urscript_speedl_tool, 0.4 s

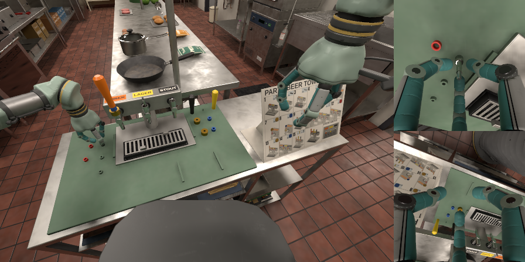R 229 238 271, 0 100 0, -99 0 -17, 45, tips 0 -31 146, 26 16 146, -26 15 146. L -417 526 427, 0 100 0, 20 0 98, 25, tips 0 20 146, 18 -10 146, -17 -10 146. Base. Head 0 48. Camera 1383, 0 74 67, 100 0 0

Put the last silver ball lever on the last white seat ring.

speedl(in_tool([0.000, 0.000, 0.000, 0.00, 0.00, 0.00]), a=5) # right
rq_move(175) # right
set_thumb([0.000, 0.000, 0.000]) # right
set_index([0.000, 0.000, 0.000]) # right
set_middle([0.000, 0.000, 0.000]) # right
speedl(in_tool([-0.001, 0.001, -0.001, 0.00, 0.00, -0.03]), a=5) # left
rq_move(225) # left
set_thumb([0.000, -0.009, 0.000]) # left
set_index([-0.009, 0.005, 0.000]) # left
set_middle([0.008, 0.003, 0.000]) # left
set_base([0.000, 0.000, 0.000])
set_head([0.00, 0.00])
